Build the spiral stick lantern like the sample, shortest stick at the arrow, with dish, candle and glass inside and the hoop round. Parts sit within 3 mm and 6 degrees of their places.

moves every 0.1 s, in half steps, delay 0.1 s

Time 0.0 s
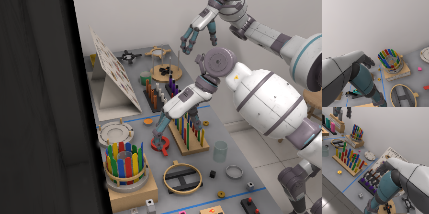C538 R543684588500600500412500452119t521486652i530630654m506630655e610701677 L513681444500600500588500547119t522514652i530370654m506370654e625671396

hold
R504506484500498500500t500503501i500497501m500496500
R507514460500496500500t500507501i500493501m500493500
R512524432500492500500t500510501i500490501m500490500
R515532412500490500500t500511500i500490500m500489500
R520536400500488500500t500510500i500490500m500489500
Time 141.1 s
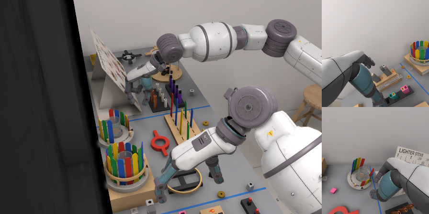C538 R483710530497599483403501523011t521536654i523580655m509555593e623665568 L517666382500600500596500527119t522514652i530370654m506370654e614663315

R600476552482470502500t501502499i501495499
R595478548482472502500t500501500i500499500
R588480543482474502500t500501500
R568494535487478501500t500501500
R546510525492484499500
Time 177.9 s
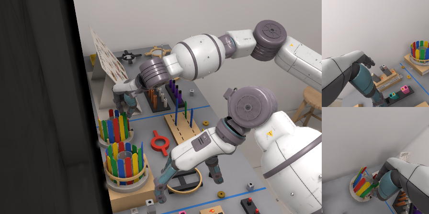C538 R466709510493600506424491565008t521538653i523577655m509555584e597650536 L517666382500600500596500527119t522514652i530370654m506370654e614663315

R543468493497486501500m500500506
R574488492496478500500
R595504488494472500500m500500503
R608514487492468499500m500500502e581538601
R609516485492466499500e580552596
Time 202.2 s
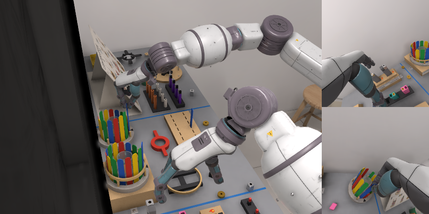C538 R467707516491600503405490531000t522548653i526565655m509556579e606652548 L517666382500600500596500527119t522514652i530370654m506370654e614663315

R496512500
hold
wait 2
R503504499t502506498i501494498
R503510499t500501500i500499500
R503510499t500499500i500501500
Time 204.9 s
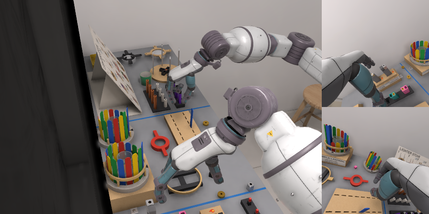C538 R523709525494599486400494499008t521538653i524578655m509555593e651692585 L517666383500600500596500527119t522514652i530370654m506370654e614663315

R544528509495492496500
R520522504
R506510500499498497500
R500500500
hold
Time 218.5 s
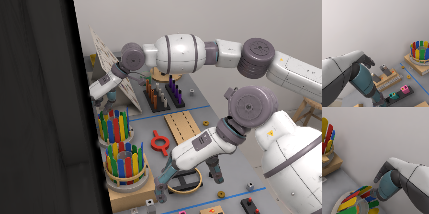C538 R442709507482598510412488454011t522536653i523580655m508555593e586664526 L517666382500600500596500527119t522514652i530370654m506370654e614663315

hold
hold
R500498500
hold
R498506499
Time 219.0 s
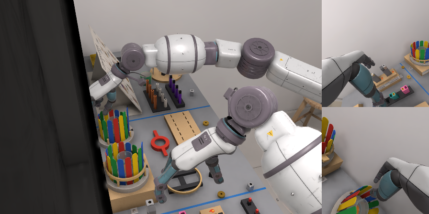C538 R442709507482598510412488454011t522536653i523580655m508555593e586664526 L517666382500600500596500527119t522514652i530370654m506370654e614663315

R498518499
R498528499
R500532500
R500528500
R500520500
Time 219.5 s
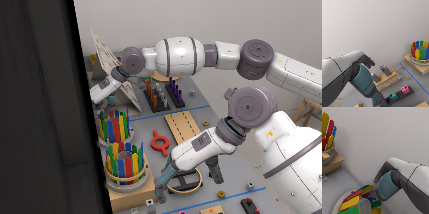C538 R442715507482598510412488454011t522536653i523580655m508555593e586666527 L517666382500600500596500527119t522514652i530370654m506370654e614663315

R500512500
hold
hold
hold
Rt500504500i500496500
Rt500506500i500494500
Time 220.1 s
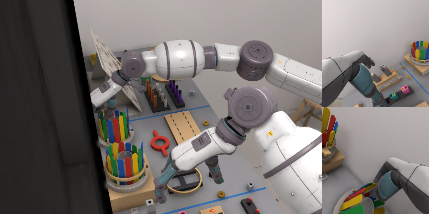C538 R442717507482598510412488454011t522536653i523580655m508555593e586667527 L517666382500600500596500527119t522514652i530370654m506370654e614663315

hold
Rt500505500i501494500
Rt500505500i501494500
Rt500505500i501494500
Rt500505500i501494500
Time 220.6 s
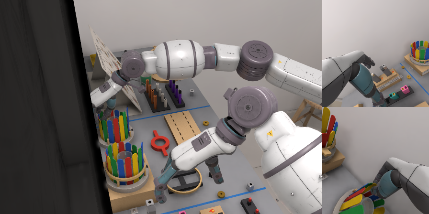C538 R442717507482598510412488454000t522544654i524571655m508555593e586667527 L517666382500600500596500527119t522514652i530370654m506370654e614663315

Rt499505500i500494500
Rt499505500
Rt500503499i501496499m500500499
Rt501507497i501492497m500500497
Rt502512495i502489496m500499496
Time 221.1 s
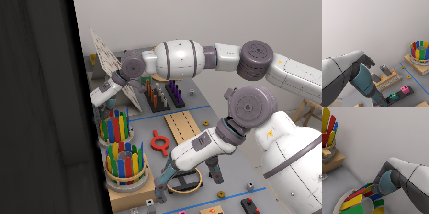C538 R442717507482598510412488454000t521547654i525565655m508555593e586667527 L517666382500600500596500527119t522514652i530370654m506370654e614663315

Rt502514495m500500496
Rt501508498i501497499m500500499
R498500499t500501500i500502501m500501503
R496502499t500500501i499503501m500500503
R496502499t500500499
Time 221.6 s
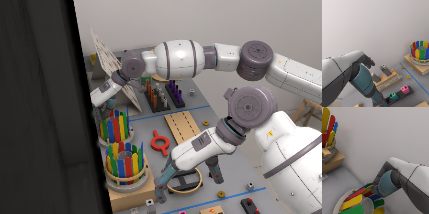C538 R442717507482598510412488454000t521545654i525564655m508555591e586667527 L517666382500600500596500527119t522514652i530370654m506370654e614663315

Rt500499500i499502501
hold
Rt500495500i499505501
R500496500t500494499i498513501m500500501
R500486500t500491499i498513500
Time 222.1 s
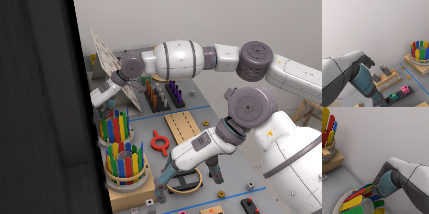C538 R442717507482598510412488454000t521541654i524568656m508554592e585667527 L517666382500600500596500527119t522514652i530370654m506370654e614663315

R500468500t500491500i498517501
R501448498500504500500t500494500i499507498
R503432499498510499500t501498500
R507426498499518497500t500501500
R514424501497528497500t500502500
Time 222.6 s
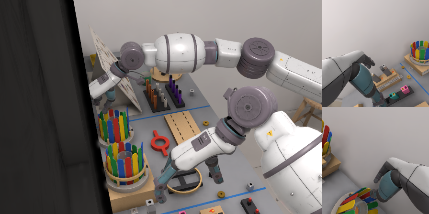C538 R442704507483598510409488460014t521534653i523580655m508555593e586661525 L517666382500600500596500527119t522514652i530370654m506370654e614663315

R521436502496536499500t500502500
R528458505494540498500
R532478506494540498500
R534488507494538498500
R533490504496538500500
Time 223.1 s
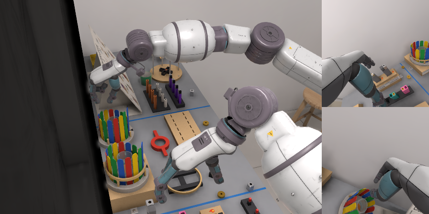C538 R449694508488599510401488492012t521535653i523580655m508555593e593647529 L517666382500600500596500527119t522514652i530370654m506370654e614663315

R533490502496540500500
R533488502494540498500
R533488504494538498500e516472502
R533488504494538498500
R534492507494540498500
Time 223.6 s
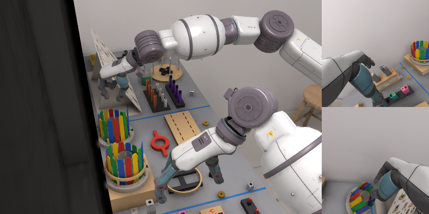C538 R458691509491599508404489527012t521535653i523580655m508555593e599639531 L517666382500600500596500527119t522514652i530370654m506370654e614663315

R533492504494540498500
R533500504496538499500
R527520502496538499500
R521548502494536498500
R513564501496530499500
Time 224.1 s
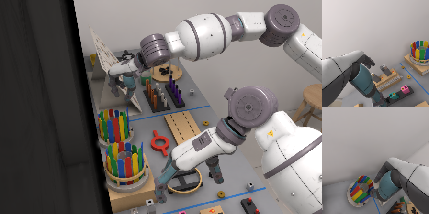C538 R466694510493600506419491557012t521535653i523580655m508555593e601634529 L517666382500600500596500527119t522514652i530370654m506370654e614663315

R506562502498520499500
R503542499500510500500
R502520501500504500500
hold
hold
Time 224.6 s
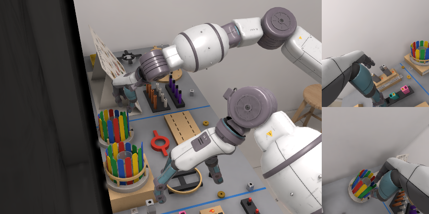C538 R467703510494600505425492565012t521535653i523580655m508555593e599636529 L517666382500600500596500527119t522514652i530370654m506370654e614663315

hold
R500512496
R500522494
R500530496
R499530497
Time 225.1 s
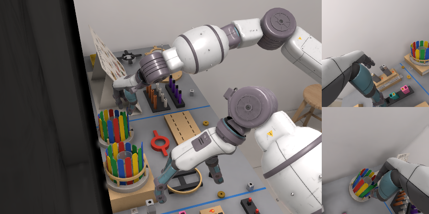C538 R467707509494600505425492565012t521535653i523580655m508555593e599637528 L517666382500600500596500527119t522514652i530370654m506370654e614663315

R500526500
R500518500
hold
hold
hold
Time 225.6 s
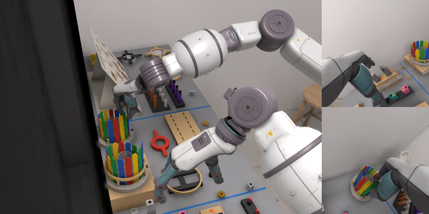C538 R466711509494600505425492565012t521535653i523580655m508555593e598638529 L517666382500600500596500527119t522514652i530370654m506370654e614663315

Rt500502500i500497500
Rt500505500i501494500
Ri501494500
Rt500505500i501494500
Rt500504500i501494500
Rt500504500i501494500
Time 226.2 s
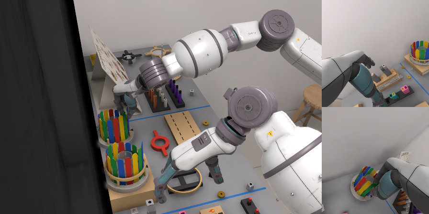C538 R466711509494600505425492565001t522542653i524572655m508555593e598638529 L517666382500600500596500527119t522514652i530370654m506370654e614663315

Rt500504500i501494500
Rt500505500i501494500
Rt500505500i500496500
Rt500505500
Rt500502499i500496499
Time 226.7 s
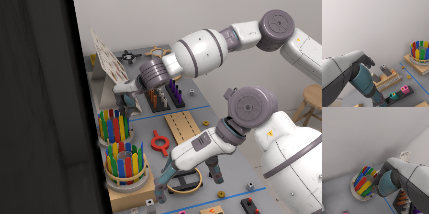C538 R466711509494600505425492565000t522547654i525566656m508555593e598638529 L517666382500600500596500527119t522514652i530370654m506370654e614663315

Rt500506497i501491497m500500498
Rt501510496i502486495m500499496
Rt501508498i502490497m500500497
Rt500503500i500498500m500500501
R499502502t500500501i500502501m500500503
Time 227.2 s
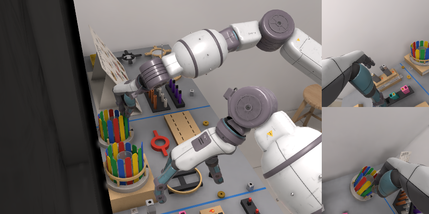C538 R466711509494600505425492565000t521547653i525564655m508554590e598638529 L517666382500600500596500527119t522514652i530370654m506370654e614663315

Rt500499500i499503500m500500503
hold
Rt500499499i499502500
Rt500497500i499504500
Rt500494500i499508500
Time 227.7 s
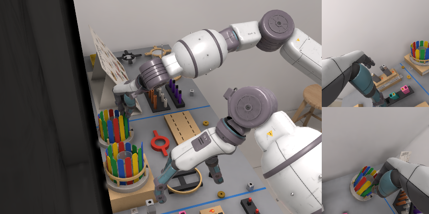C538 R466711510494600505425492565000t521545653i524568655m508554593e598638529 L517666382500600500596500527119t522514652i530370654m506370654e614663315

Rt500491500i499510500
Rt501489500i499511500
Rt501489500i499511500
Rt500492500
Rt500497500
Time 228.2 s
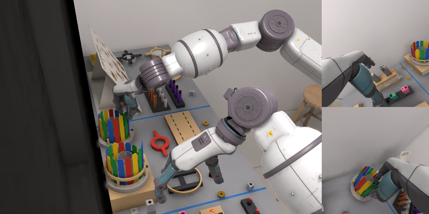C538 R466711509494600505425492565018t522531653i523584655m508554593e598638529 L517666382500600500596500527119t522514652i530370654m506370654e614663315

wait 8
R500498500
R500492500
R500476500
R501458498
R506444496501492498500
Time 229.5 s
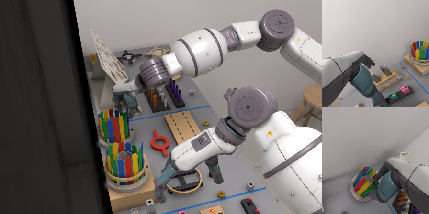C538 R466708510494600505424492565019t522530653i523585655m508554593e599637528 L517666382500600500596500527119t522514652i530370654m506370654e614663315

R515444489501482498500
R535464475501472498500
R556494462501466498500
R571522451503462499500
R578540443501462496500
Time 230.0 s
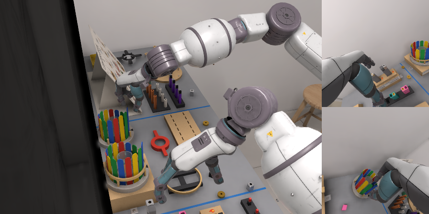C538 R474700503494600505413492548019t522530653i523585655m508554593e607634538 L517666382500600500596500527119t522514652i530370654m506370654e614663315

R584550440501462496500
R582550440501462496500
R584550440501462496500
R582548440501462496500
R582550440501460496500
